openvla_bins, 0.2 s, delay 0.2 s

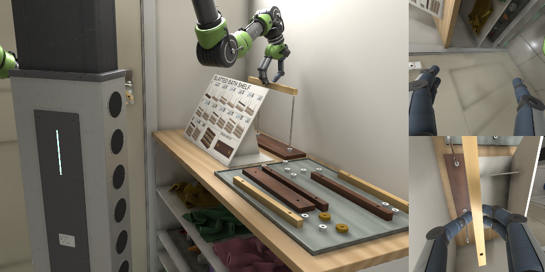R 249 -210 1491, -20 96 19, -88 -9 -47, 13, tips 0 -15 145, 12 15 146, -12 15 146. L -417 13 1399, 33 43 84, -30 89 -34, 126, tips 0 75 145, 12 -74 147, -12 -74 147. Base. Camera 475, 2 -96 -28

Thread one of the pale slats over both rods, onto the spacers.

135 132 132 129 129 123 0 128 128 128 128 128 128 128 128 128 128 128 128 128 128 128 255 128 128 128 128 128 128 128 128 128 128 128 128
